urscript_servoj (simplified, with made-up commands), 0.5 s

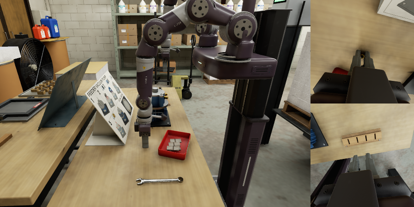R joints 46 30 25 118 2 8 -48, 271 -405 230, 1 0 -100, 1 -100 0, 20. L joints -3 67 38 72 0 4 4, 403 171 12, 0 0 -100, 1 -100 0, 12. Torso joints 892. Base. Camera 373 894 534, -2 -92 -40, -100 3 -1
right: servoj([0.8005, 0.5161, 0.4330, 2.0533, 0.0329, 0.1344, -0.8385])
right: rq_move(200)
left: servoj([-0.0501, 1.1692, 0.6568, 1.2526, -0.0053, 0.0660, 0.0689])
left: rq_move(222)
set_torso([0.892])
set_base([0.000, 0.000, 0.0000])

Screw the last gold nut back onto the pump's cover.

right: servoj([0.8018, 0.5157, 0.4331, 2.0536, 0.0337, 0.1342, -0.8406])
left: servoj([-0.0722, 1.0465, 0.6829, 1.3498, -0.0203, 0.0673, 0.1587])
left: rq_move(255)
set_base([0.000, 0.000, 0.0002])
